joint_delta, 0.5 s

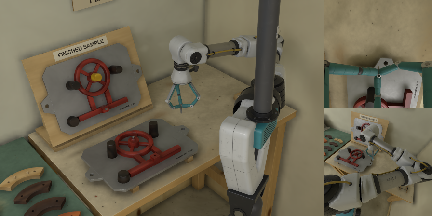R joints 83 76 -73 136 93 -97 -72, 421 -319 103, 0 -1 -100, -68 74 -1, 4, tips 0 -6 166, 7 5 166, -9 4 166. Torso joints 336. Base. Camera -320 1039 1141, 44 -71 -55, -86 -51 -2

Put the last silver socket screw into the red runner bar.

R540340468503506491142496t500506497i489496494m514495492 T496
